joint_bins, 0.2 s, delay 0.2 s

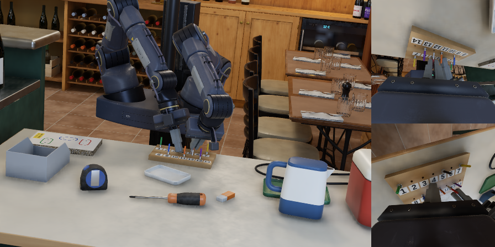R joints -39 62 3 87 -24 21 60, 456 204 831, 22 38 -90, -4 92 38, 0. L joints -11 69 -61 63 40 105 171, 479 262 858, -53 -39 -75, 48 -87 11, 4. Torso joints 478. Camera 2286 693 1474, -93 -24 -28, -27 96 9

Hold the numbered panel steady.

128 128 128 128 128 128 128 0 129 130 129 127 129 127 128 1 128
